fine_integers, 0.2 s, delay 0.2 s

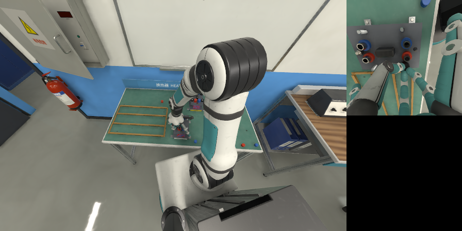R 406 36 111, 0 0 -100, -24 97 0, 6, tips 0 -11 146, 113 -37 129, 8 9 146, -6 9 146, -113 -36 129. Base. Camera 9 167 829, 56 -16 -82, -27 -96 0
40582,3574,11115,3799,-31178,-18,619,0,-1056,14566,11261,-3666,12907,790,889,14578,-622,887,14577,-11258,-3649,12915,0,0,0

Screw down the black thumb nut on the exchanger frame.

40532,3581,10481,-9370,-30006,15,0,0,-440,14271,10638,-3475,13454,395,491,14279,-315,392,14278,-10643,-3446,13434,6,2,1
